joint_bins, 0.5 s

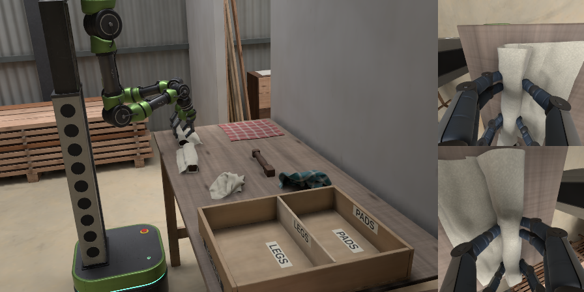R joints -27 -4 108 -5 -82 -150, 386 -37 27, -33 11 -94, -94 0 34, 28, tips 0 -25 146, 12 21 147, -12 20 147. L joints -21 -6 109 -1 -82 -160, 390 76 28, -35 -8 -93, 94 -7 -34, 28, tips 0 26 147, 12 -20 148, -12 -19 148. Torso joints 704. Base. Camera 104 -1969 685, 23 91 -35, 97 -26 -4

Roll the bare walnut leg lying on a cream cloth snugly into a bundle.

128 128 128 128 128 128 27 128 129 128 128 128 128 128 128 128 128 128 128 128 128 128 26 128 117 124 128 133 125 128 138 125 128 128 128 128
